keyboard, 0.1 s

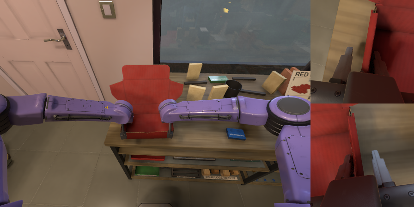R 89 576 422, 16 87 46, 98 -19 3, 36. L -170 576 415, -19 87 45, 98 20 2, 36. Base. Head 0 47. Camera 1392, 0 73 68, 100 0 0

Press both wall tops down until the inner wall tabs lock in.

R> f2 x1 L> f2 x1
